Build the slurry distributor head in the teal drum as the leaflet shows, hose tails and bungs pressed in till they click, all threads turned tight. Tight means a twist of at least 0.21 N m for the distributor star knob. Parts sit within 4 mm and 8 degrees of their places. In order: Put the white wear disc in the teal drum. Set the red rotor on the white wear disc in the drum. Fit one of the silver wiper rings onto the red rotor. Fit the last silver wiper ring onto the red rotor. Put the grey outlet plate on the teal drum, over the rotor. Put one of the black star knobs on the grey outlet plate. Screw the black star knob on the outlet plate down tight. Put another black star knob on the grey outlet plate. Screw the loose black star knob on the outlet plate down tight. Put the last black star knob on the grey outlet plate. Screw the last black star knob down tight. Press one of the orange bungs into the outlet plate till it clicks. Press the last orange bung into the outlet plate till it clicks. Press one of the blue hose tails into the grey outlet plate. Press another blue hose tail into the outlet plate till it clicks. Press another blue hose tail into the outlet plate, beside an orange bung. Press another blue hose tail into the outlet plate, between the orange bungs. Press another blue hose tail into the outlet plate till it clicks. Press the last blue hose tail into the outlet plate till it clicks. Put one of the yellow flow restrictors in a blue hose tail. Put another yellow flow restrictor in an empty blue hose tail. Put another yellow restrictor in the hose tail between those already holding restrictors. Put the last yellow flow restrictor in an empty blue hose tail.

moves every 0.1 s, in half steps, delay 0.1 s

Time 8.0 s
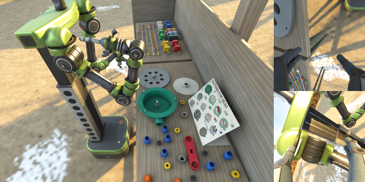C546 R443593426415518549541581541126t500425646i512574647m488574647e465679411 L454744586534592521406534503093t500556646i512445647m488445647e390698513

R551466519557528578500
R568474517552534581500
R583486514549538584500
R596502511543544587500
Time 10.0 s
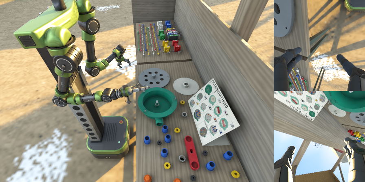C546 R499681430587521546451554568126t500425646i512574647m488574647e358688425 L453744586534592521406534503093t500556646i512445647m488445647e390698514

R479630467472510574500
R476610460475512568500
R471594453478516565500
R466580450481518561500
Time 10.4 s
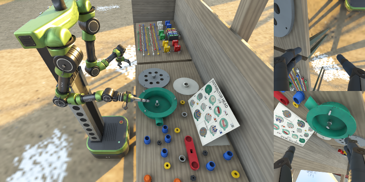C546 R495706425570562535434540563126t500425646i512574647m488574647e359689424 L454744586534592521406534503093t500556646i512445647m488445647e390698514

R462568447481520557500
R458556448482522553500
R455546451485522550500
R452538455486522546500
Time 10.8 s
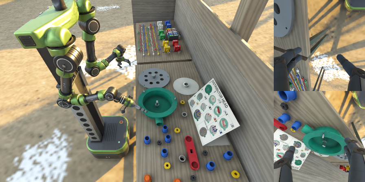C546 R489718417549585521430525567126t500425646i512574647m488574647e365692423 L454744586534592521406534503093t500556646i512445647m488445647e390698514

R452530457489522543500
R451522461490522539500
R452516465490522537500
R455512470491522533500
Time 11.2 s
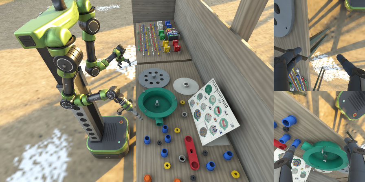C546 R480724409527596509434512575126t500425646i512574647m488574647e371694422 L454744586534592521406534503093t500556646i512445647m488445647e390698514

R458508477494520529500
R461504479494520527500
R465502484495516523500
R468500487496514520500
